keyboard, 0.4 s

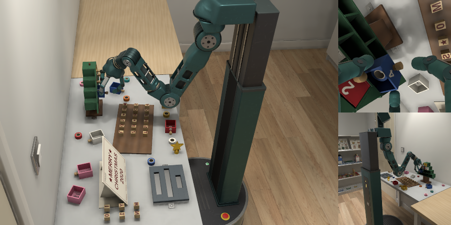R -246 1066 1419, -35 94 -4, 57 18 -80, 67, tips 0 -44 152, 32 19 152, -37 22 153. Base. Camera 1228, 3 64 76, 100 -4 0

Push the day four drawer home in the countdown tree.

> d18 f8 w4 k1 e2 z2 thumb 0 2 0
